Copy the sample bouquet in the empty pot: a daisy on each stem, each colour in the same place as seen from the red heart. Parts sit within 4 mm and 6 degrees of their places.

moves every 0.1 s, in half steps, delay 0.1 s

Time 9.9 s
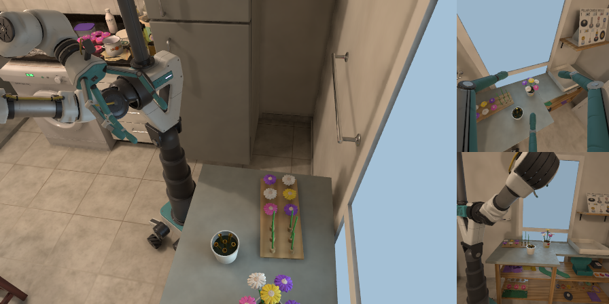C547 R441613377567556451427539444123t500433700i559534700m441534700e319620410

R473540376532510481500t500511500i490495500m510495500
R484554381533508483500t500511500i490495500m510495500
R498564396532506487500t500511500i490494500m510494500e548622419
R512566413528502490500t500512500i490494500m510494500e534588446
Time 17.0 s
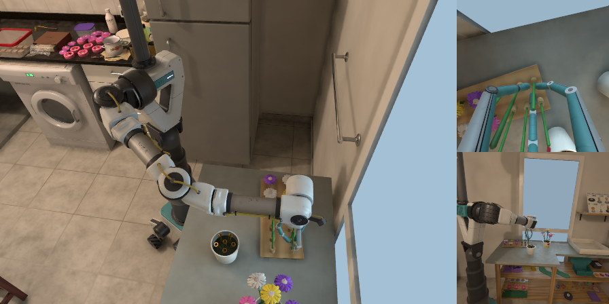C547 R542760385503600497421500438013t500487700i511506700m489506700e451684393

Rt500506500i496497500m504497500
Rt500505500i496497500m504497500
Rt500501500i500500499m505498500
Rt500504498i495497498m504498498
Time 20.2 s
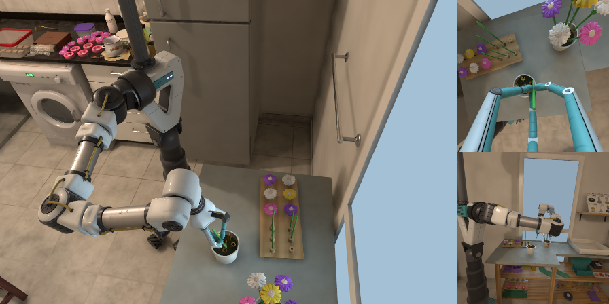C547 R478719369526596506424524439001t500494699i508504699m494503699e374675369

R443564557506498494500i492495496m507497497
R475574544504500495500t500505499i493495497m506497498
R494572530503500497500t500504499i493496497
R507556517i492495497
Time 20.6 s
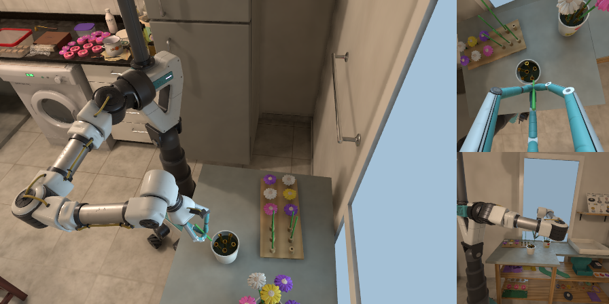C547 R466729378530595509426529439002t500494699i508504699m494503699e357675373

R509540511501500498500
R506520506
hold
hold
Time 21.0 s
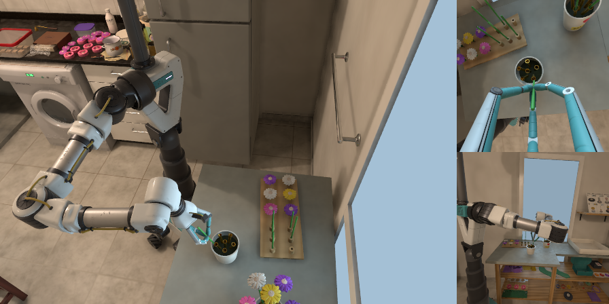C547 R467737380531595510426530440002t500494700i508504699m494504699e357678373

hold
hold
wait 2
R501498503503498499500
R506502502505498497500
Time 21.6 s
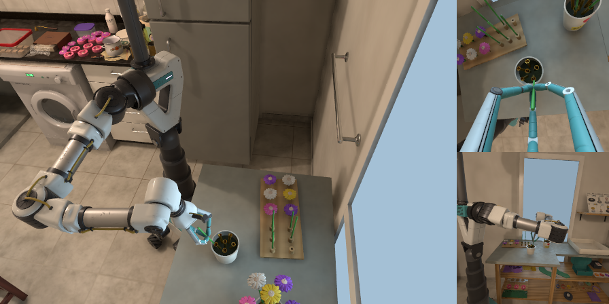C547 R467737380531595510426530440002t500494700i508504699m494504699e357677373

R506506502
R507510504
R504510506
R504510506
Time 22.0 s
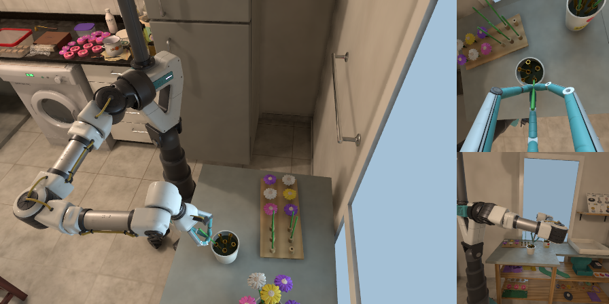C547 R468739381532594512427533440002t500494700i508504699m494504699e357678373

R505510504
R505512504
R505512504
R504510506
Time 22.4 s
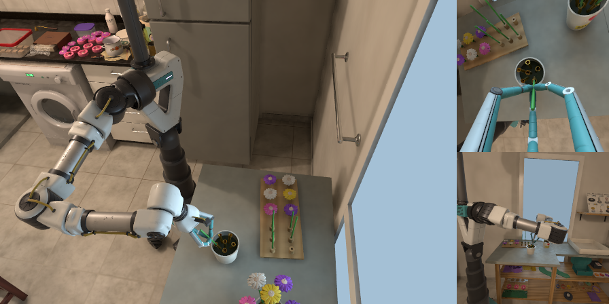C547 R469741381532594512427533440002t500494700i508504699m494504699e358679373

R504510506
R504510506
R504512506
R504512506
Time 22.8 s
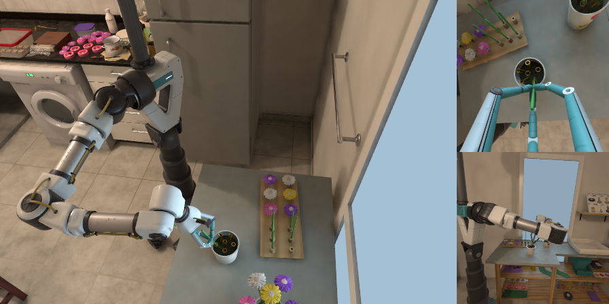C547 R470743381532594512427533440002t500494700i508504699m494504699e358680373

R503512505
R503512503
R505510504
R505510504501500498500
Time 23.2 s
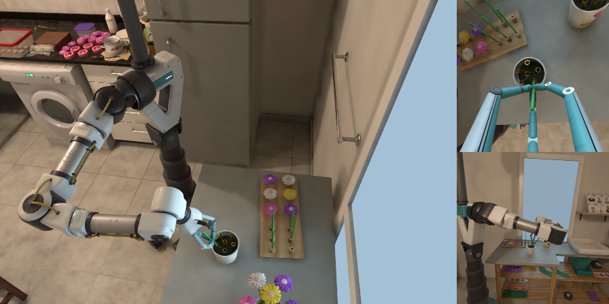C547 R471746381532594512427533440002t500494700i508504699m494504699e359681373

R504510506
R504512506
R504512506
R505510504
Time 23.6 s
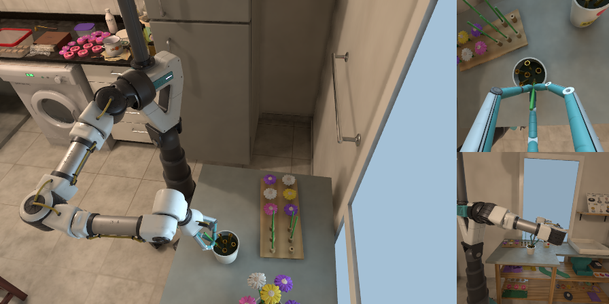C547 R471748381533594512427533440002t500494700i508504699m494504699e359682374

R503506503
R499496504t501506498i491495497m507497497
hold
Ri492496497
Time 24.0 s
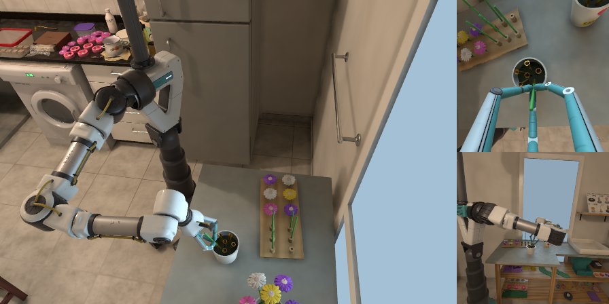C547 R471749382533594512427533440002t500494700i508505699m494503699e359683374

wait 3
Rt500503498i495497498m505498498
R499496502t500501500i499499500m501499500
Rt500499500i501500500m499500500
R497492501t500499500i501501500m499501500
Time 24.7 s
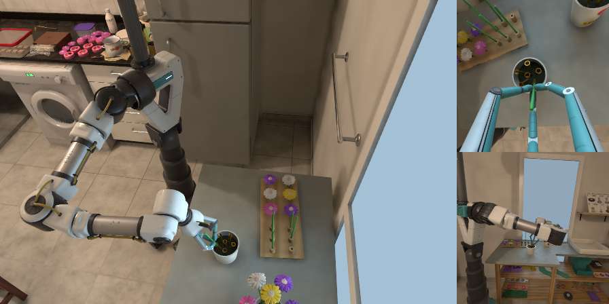C547 R471748381533594512427533440003t500494700i508505700m493504700e359682374

R496484501t500498500i502501500m498501500
R490470499t500497500i502501500m498501500
R482446496t500492500i505503500m494503500
R474422496t500491500i506503500m494504500
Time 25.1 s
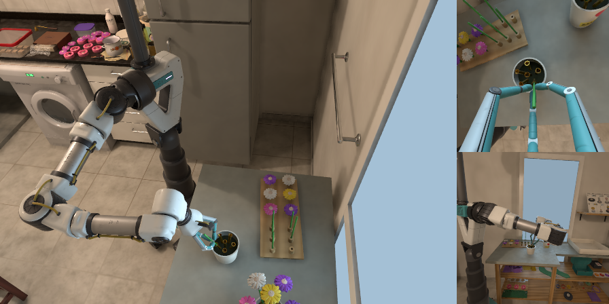C547 R470746381533594512427533440009t500490700i511507700m491505700e358681374

R473410493i503502500m495503500
R477410494499500502500
R500420500499500504500
R531428508498500506500
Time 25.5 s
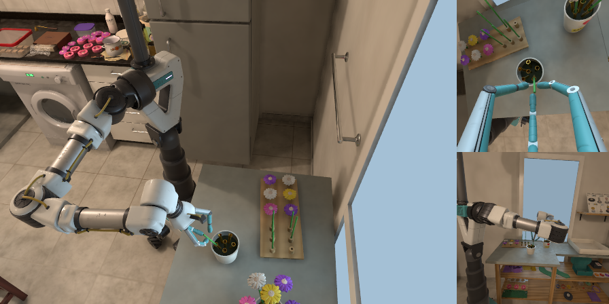C547 R466733379533594512427533440022t500482700i515509700m485509700e355676374

R570440517497500510500
R601450525496500511500
R620462531495500515500
R628472533493500516500
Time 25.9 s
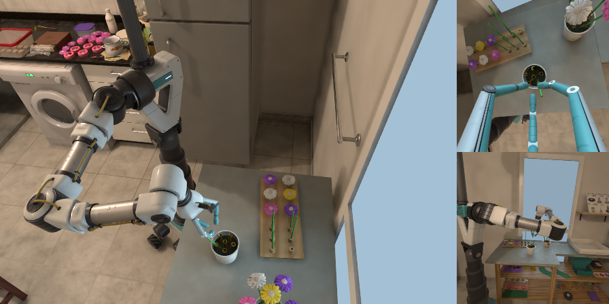C547 R478721381528595511426528440022t500482700i515509700m485509700e378678369

R630478534492500518500
R629484536492500518500
R629488536492500518500
R627492535493500516500
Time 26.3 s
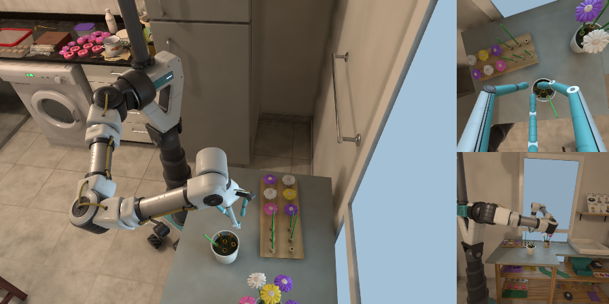C547 R497719386518598508423519439022t500482700i515509700m485509700e402677369

R628498533491500516500e648462542
R628502533491500514500e641448550
R624506532491500514500e634450561
R618510532494500511500e625462568
